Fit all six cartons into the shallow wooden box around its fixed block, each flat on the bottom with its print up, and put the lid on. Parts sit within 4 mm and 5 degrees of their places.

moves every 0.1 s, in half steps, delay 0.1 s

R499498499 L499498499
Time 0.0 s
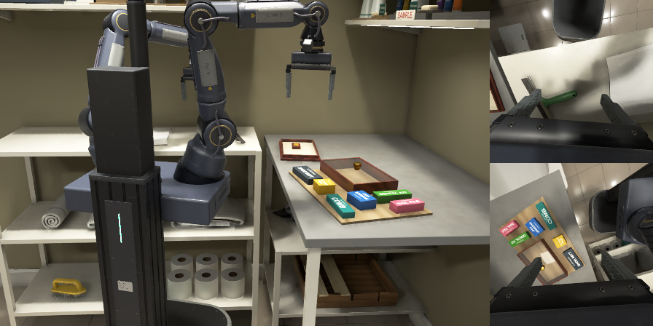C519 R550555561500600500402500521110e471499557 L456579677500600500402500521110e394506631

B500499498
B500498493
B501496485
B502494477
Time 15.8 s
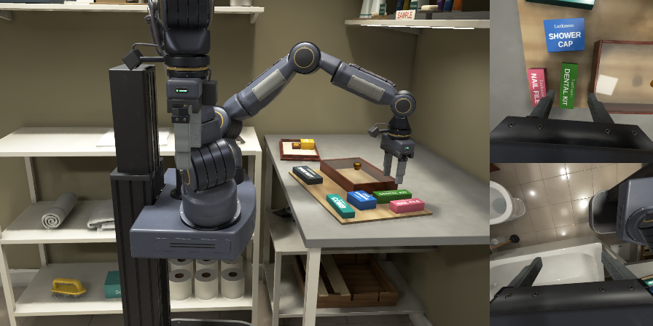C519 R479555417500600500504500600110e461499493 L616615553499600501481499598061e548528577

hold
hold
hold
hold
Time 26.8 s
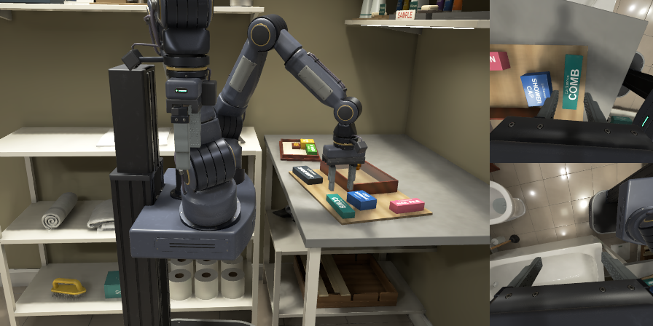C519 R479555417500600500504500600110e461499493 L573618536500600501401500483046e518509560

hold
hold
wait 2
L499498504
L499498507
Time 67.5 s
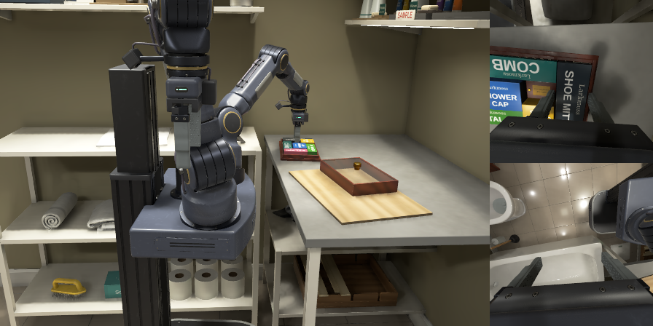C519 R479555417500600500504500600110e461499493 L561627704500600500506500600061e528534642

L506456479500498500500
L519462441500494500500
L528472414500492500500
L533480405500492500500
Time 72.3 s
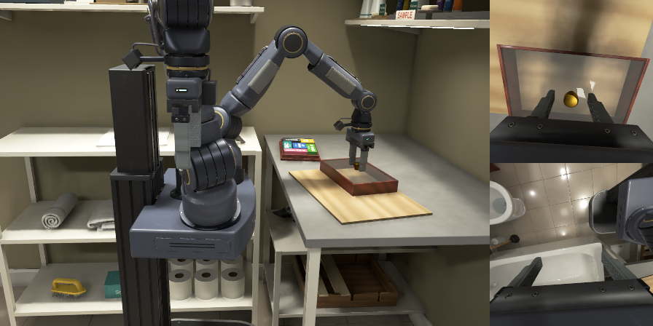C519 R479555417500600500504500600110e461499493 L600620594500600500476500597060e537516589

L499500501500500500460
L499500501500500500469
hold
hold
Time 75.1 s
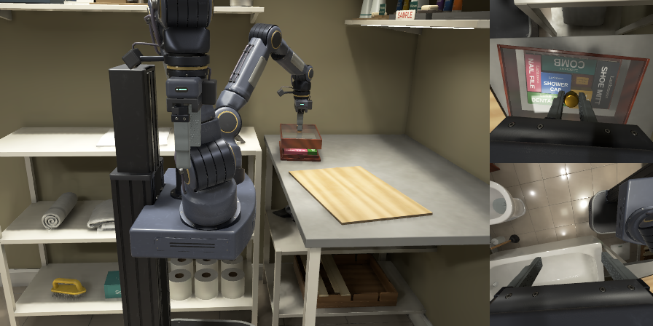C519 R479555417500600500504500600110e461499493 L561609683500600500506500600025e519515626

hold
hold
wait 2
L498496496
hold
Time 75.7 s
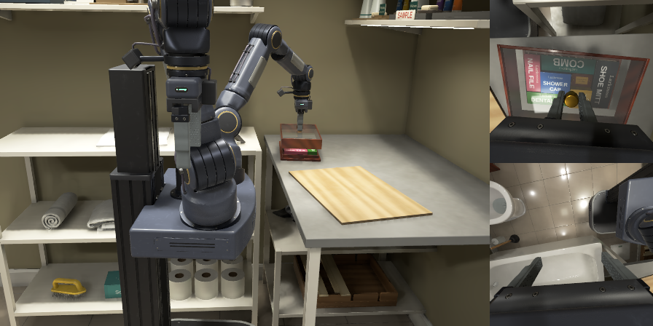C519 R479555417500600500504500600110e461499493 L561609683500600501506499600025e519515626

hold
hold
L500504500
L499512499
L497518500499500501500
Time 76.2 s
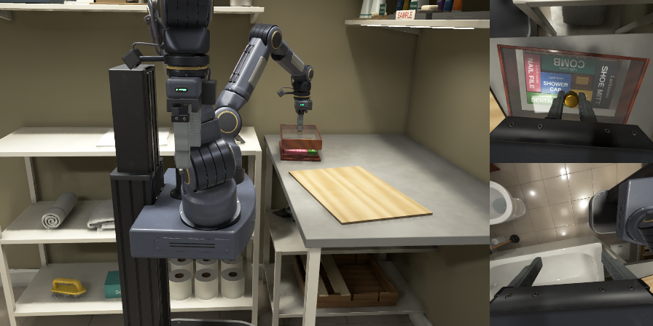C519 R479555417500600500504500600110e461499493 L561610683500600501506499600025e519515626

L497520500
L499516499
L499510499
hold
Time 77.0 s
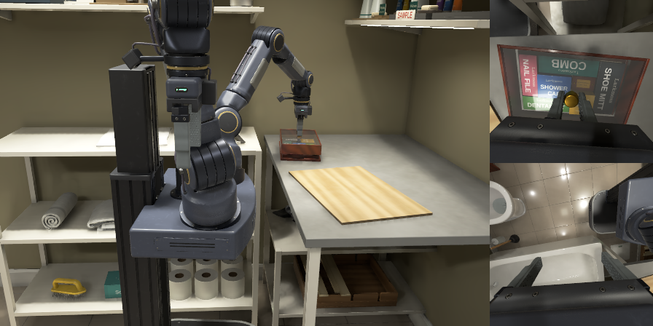C519 R479555417500600500504500600110e461499493 L561615683500600500506500600025e522517628

L497518497
L499514499
hold
hold
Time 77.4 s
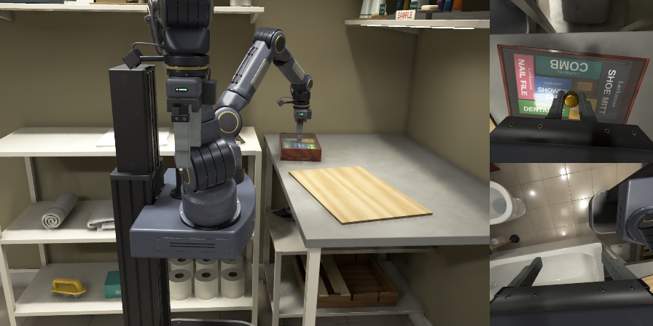C519 R479555417500600500504500600110e461499493 L561619683500600500505500600025e523518628

hold
L499498499500500500523
hold
hold
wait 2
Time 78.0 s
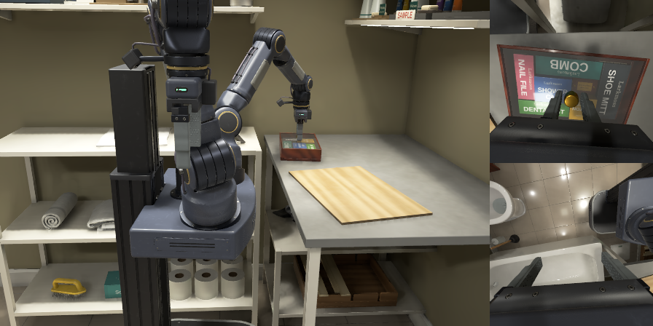C519 R479555417500600500504500600110e461499493 L561619683500600500505500600040e523519628

hold
L499490499
L499472499
L497448497
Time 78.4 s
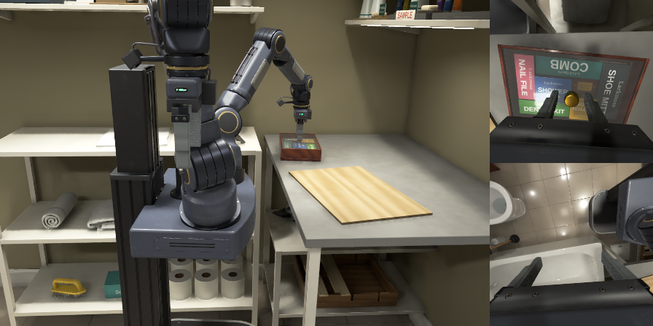C519 R479555417500600500504500600110e461499493 L561619683500600500505500600048e523518628

L493424493
L487410485
L484406479
L485418481
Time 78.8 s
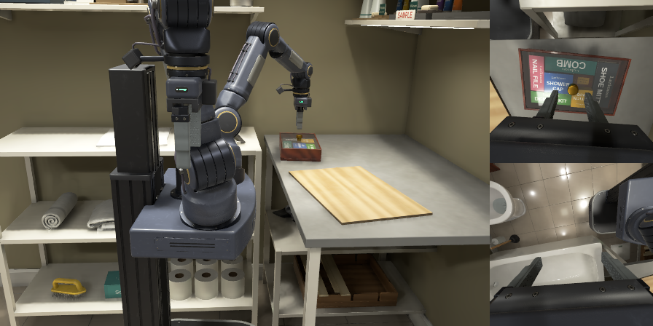C519 R479555417500600500504500600110e461499493 L560604681500600501505499600048e516512625

L487436485
L491460492
L496484496
hold
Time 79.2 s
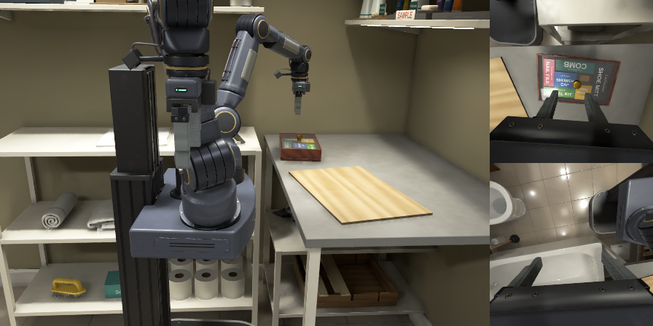C519 R479555417500600500504500600110e461499493 L557590678500600501505499600048e508508621

hold
hold
hold
hold
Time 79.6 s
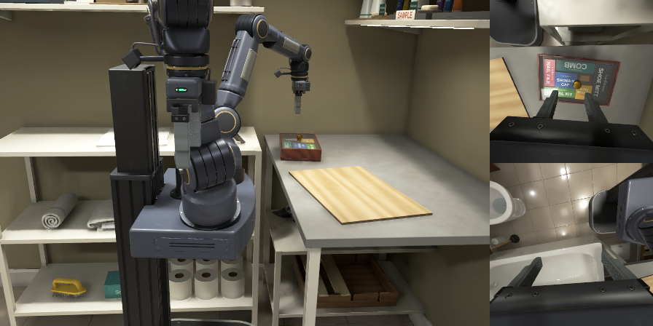C519 R479555417500600500504500600110e461499493 L557590678500600500505500600048e508508621

hold
hold
hold
hold
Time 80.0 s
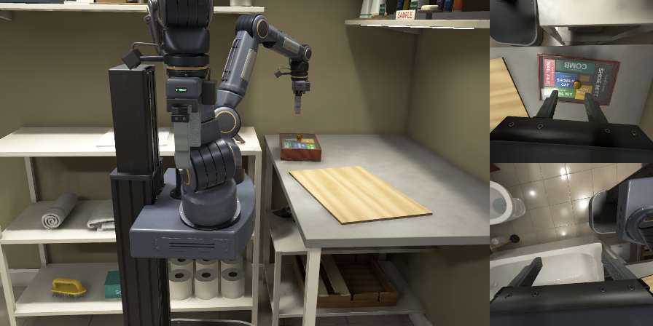C519 R479555417500600500504500600110e461499493 L557590678500600500505500600048e508508621

done
